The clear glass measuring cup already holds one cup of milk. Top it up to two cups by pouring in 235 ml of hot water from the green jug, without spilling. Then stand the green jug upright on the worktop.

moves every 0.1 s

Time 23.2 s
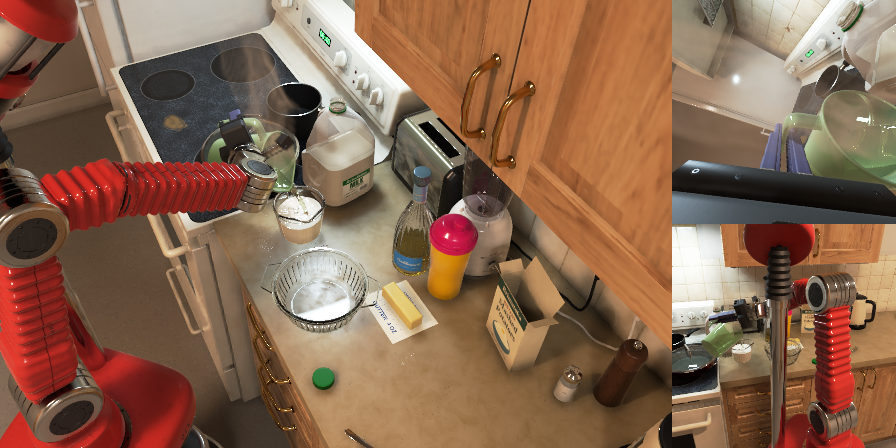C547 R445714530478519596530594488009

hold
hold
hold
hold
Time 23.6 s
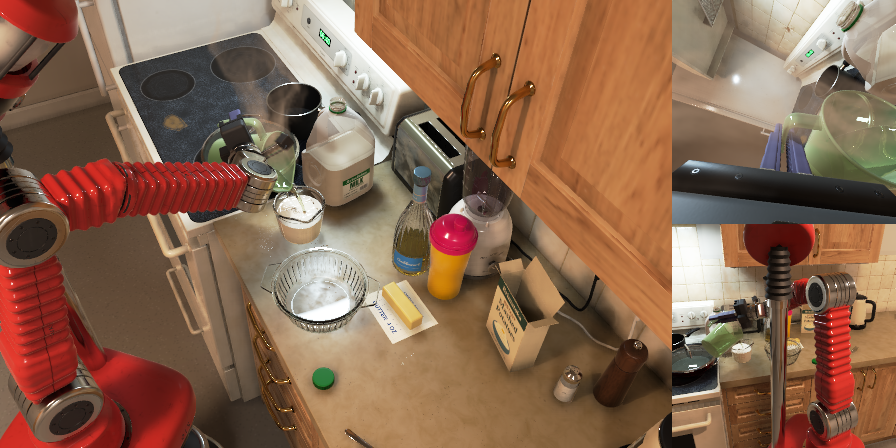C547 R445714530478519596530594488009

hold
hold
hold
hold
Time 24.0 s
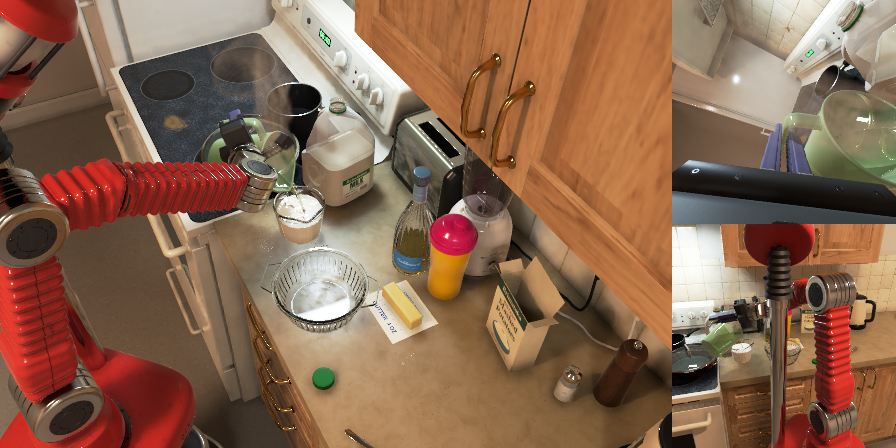C547 R445714530478519596530594488009

hold
hold
hold
hold
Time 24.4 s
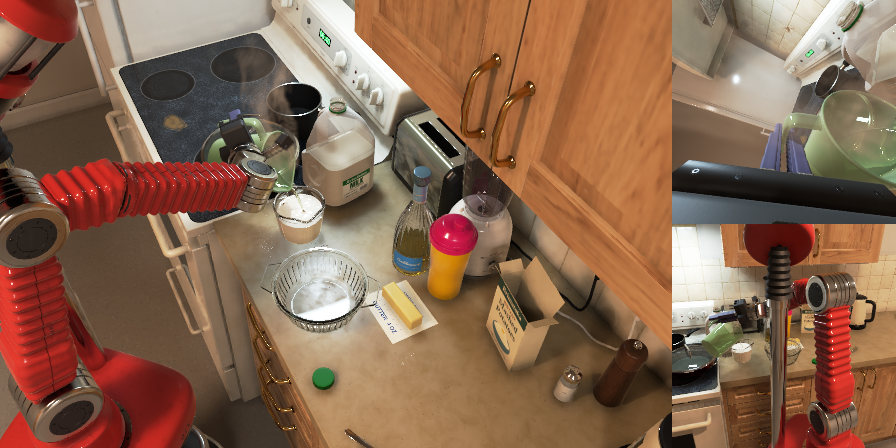C547 R445714530478519596530594488009

hold
hold
hold
hold
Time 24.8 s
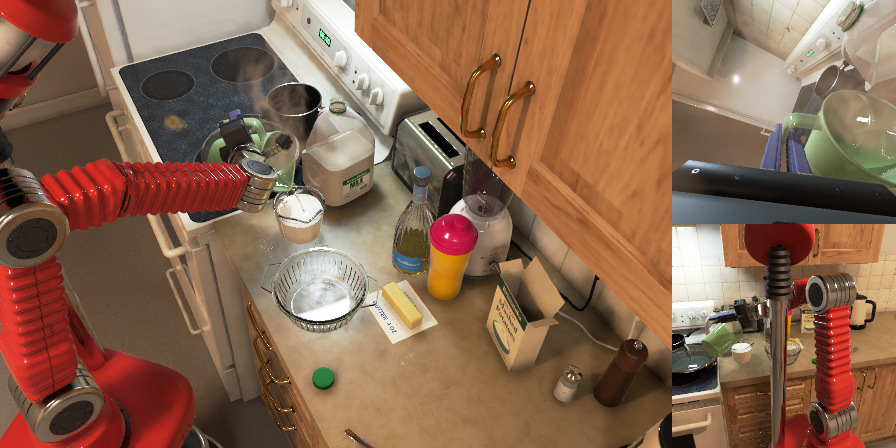C547 R445714530478519596530594488009

hold
hold
hold
hold
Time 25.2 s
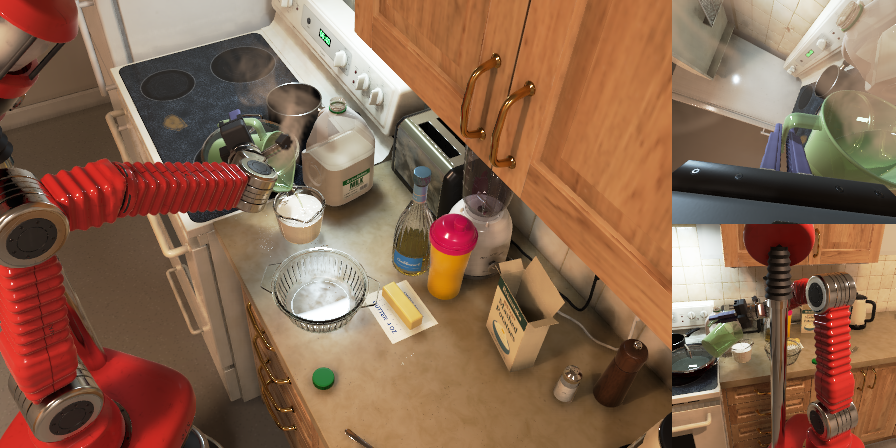C547 R445714530478519596530594488009

hold
hold
hold
hold
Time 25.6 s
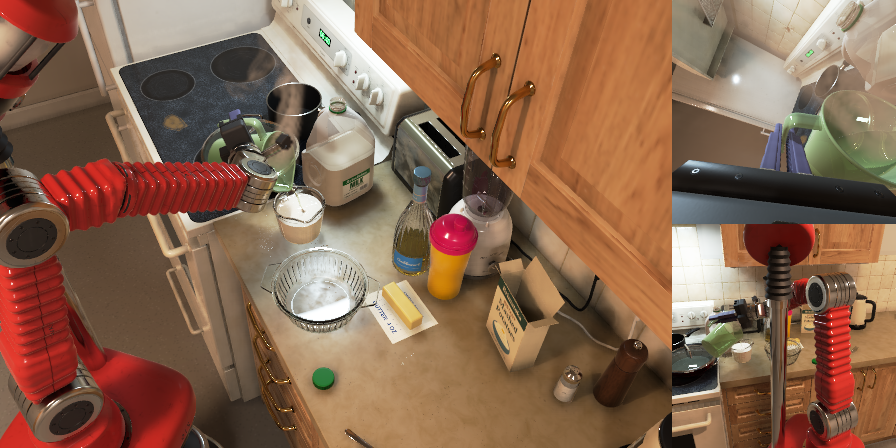C547 R445714530478519596530594488009

hold
hold
hold
hold
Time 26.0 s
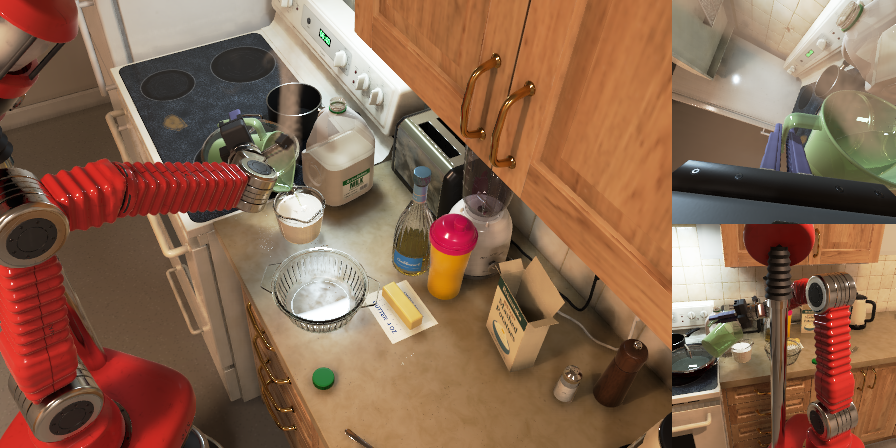C547 R445714530478519596530594488009

hold
hold
R497501501499500498500
R494505502498500495500
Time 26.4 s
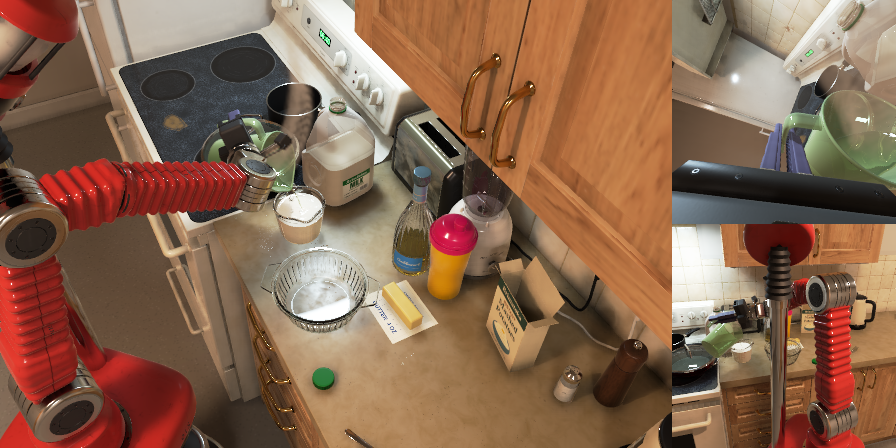C547 R444714530479521595532594487009

R489509504497500492500
R486512505495500489500
R484511506494500486500
R482508507493500484500
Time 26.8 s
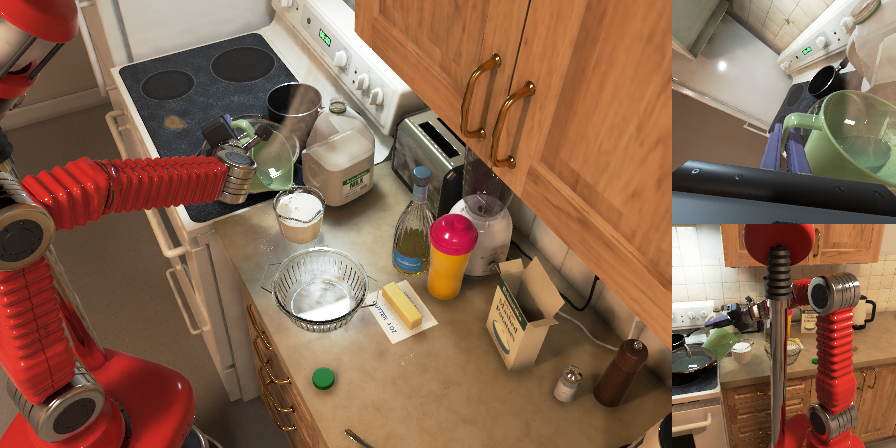C547 R438720532484531594549585480009

R481506505493500483500
R482500499493499483500
R492490481493500484500
R503481464494501486500
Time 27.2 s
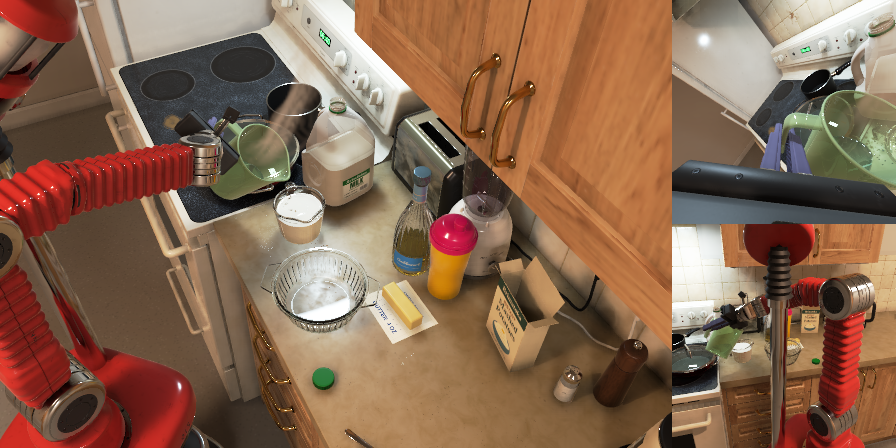C547 R433718528494544590568568472009

R512480454495502487500
R517485451495502487500
R522490450494503487500
R526495450493504487500
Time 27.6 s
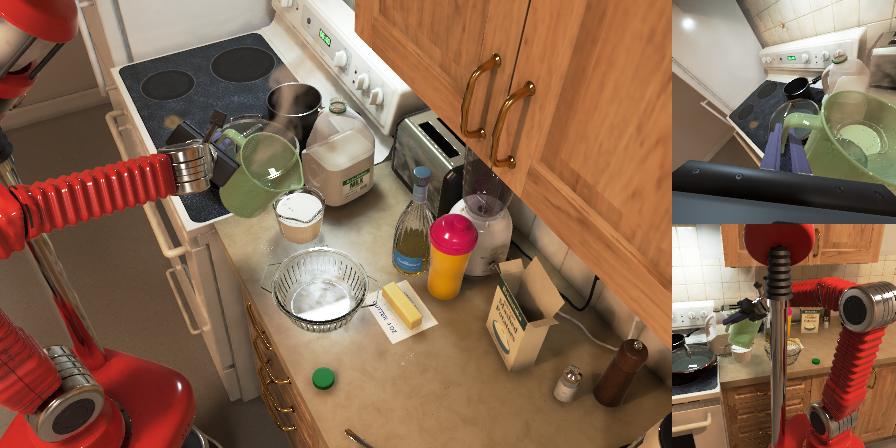C547 R441713507507551586578551463009

R529500452493505487500
R532505453493505487500
R535509454493506487500
R537511456493506488500
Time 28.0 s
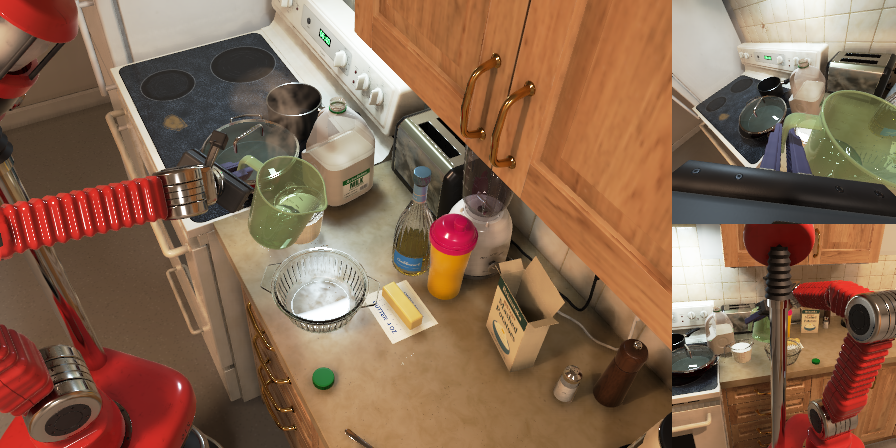C547 R455716487524556579582531453009

R537513457493507489500
R538515459493507490500
R540516460493507491500
R541517461494507492500
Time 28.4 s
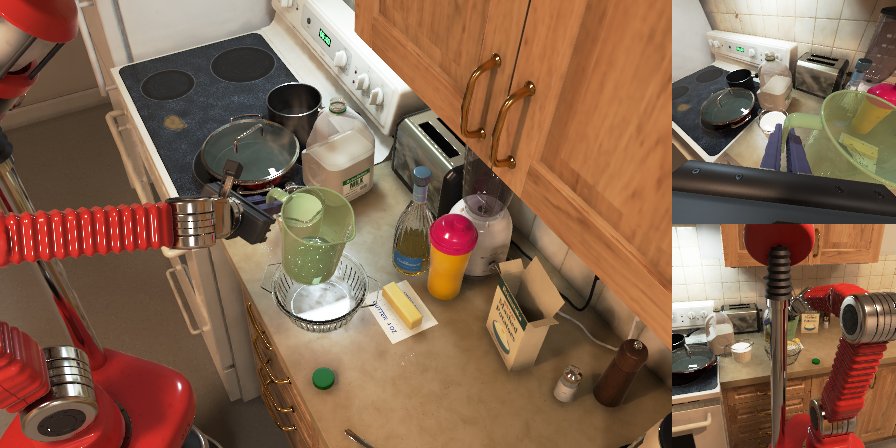C547 R472722469539558571581515443009

R541518462494508493500
R542518463494508494500
R543518465494508495500
R543518466495508496500
